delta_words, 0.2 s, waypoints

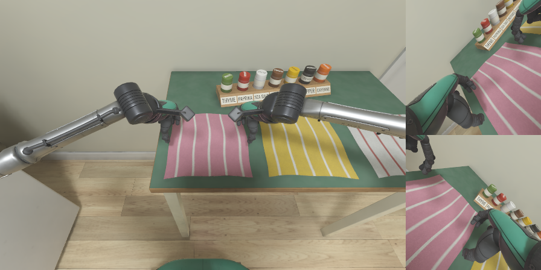R 134 440 377, 0 100 0, -21 0 98, 60, tips 15 9 125, 24 84 125, 6 84 125, -10 40 66, -21 39 60. L -98 433 374, 0 100 1, -20 1 -98, 60, tips 15 -9 124, 23 -84 126, 6 -84 125, -10 -41 66, -21 -39 60. Base. Head 0 44. Camera 498, 0 77 63, 100 0 0

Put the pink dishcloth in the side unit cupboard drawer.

R left 7 down 21 away 1 tipaway 0 close 1t500500499i500500500m500500500r500500500l500500500 L right 10 down 22 tipaway 0 close 1t500500500i500500500m500500500r500500499l500500500 B500500500 E500501
